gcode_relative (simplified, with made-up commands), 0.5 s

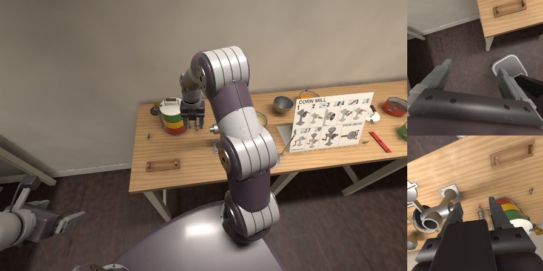R 479 -230 264, -1 0 -100, 47 88 0, 57. L 302 258 342, 42 -12 -90, -65 -73 -21, 94. Base. Head -27 53. Camera 8 -34 864, 53 -28 -80, -46 -89 0

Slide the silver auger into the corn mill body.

T1 G91 G1 X-4.4 Y2.4 Z2.3 A-0.1 B-0.2 C0.0 S57.1
T2 G91 G1 X-4.7 Y2.8 Z0.5 A-0.1 B-0.1 C0.0 S94.0
M100 (base) 25.4 -17.9 0.1
